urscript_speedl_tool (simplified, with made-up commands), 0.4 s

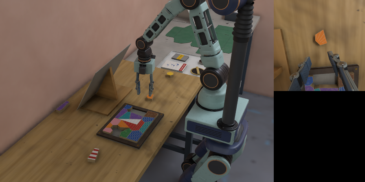R 32 1009 1584, 0 100 -1, 96 -1 -28, 50. Base. Camera 1086, 0 54 84, 100 1 0

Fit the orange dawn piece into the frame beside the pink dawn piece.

speedl(in_tool([0.103, 0.033, 0.022, 0.00, -0.01, -0.06]), a=5)
rq_move(162)
set_base([0.000, 0.000, 0.000])
